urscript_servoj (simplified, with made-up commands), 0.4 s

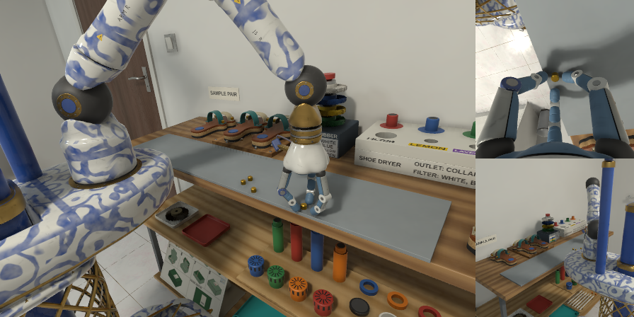R joints 51 39 -8 107 8 35 -19, 304 -381 23, 0 0 -100, 70 -71 0, 28, tips 0 -22 147, 19 11 146, -19 11 147. Torso joints 541. Base. Camera -159 -640 370, 66 64 -40, 66 -74 -10
servoj([0.8944, 0.6834, -0.1334, 1.8621, 0.1423, 0.6047, -0.3250])
rq_move(205)
set_thumb([0.000, -0.022, 0.147])
set_index([0.019, 0.011, 0.146])
set_middle([-0.019, 0.011, 0.147])
set_torso([0.541])
set_base([0.000, 0.000, 0.0000])

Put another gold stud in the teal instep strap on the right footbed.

servoj([0.8947, 0.6840, -0.1331, 1.8623, 0.1426, 0.6034, -0.3254])
rq_move(234)
set_thumb([0.000, -0.013, 0.146])
set_index([0.012, 0.007, 0.147])
set_middle([-0.012, 0.007, 0.147])
